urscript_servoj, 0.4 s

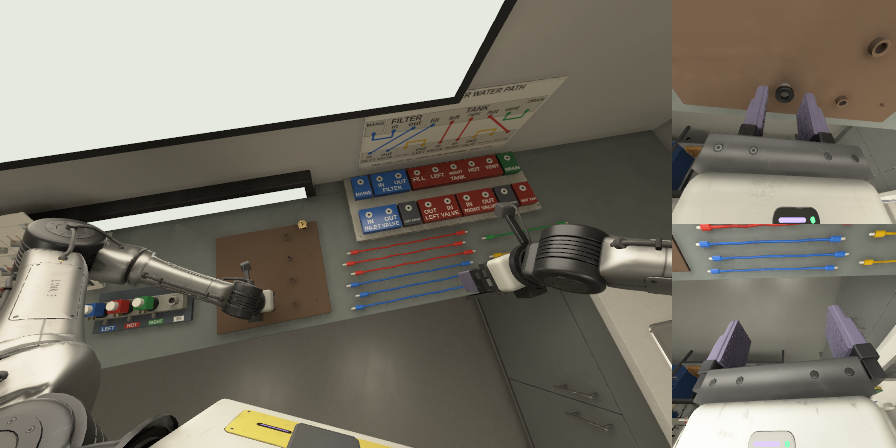R joints -46 139 18 135 84 -37 46, 370 -268 331, 7 5 -100, 52 -85 -1, 94. L joints 50 52 -118 124 29 -63 115, 218 233 55, 0 0 -100, 34 -94 0, 38. Torso joints 613. Base. Head 12 69. Camera 215 12 836, 36 8 -93, 21 -98 0
servoj([-0.8003, 2.4289, 0.3082, 2.3573, 1.4697, -0.6412, 0.7960]) # right
rq_move(0) # right
servoj([0.8804, 0.9029, -2.0666, 2.1636, 0.5132, -1.1063, 2.0051]) # left
rq_move(152) # left
set_torso([0.613])
set_base([0.000, 0.000, 0.0000])
set_head([0.2114, 1.1986])

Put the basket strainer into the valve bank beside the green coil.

servoj([0.8506, 0.8828, -2.0619, 2.1110, 0.4987, -1.0768, 2.0025]) # left
set_base([0.000, 0.000, 0.0001])
